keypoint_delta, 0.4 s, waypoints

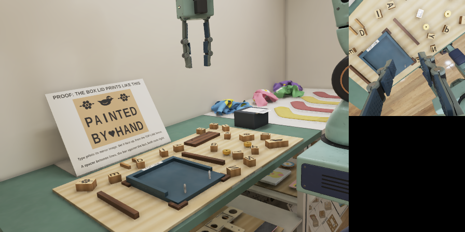R 68 37 891, 0 100 1, 94 0 34, 48. Base. Camera 379, -2 22 97, 100 8 0

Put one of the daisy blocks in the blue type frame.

R381585456512499479486499523 B500500500
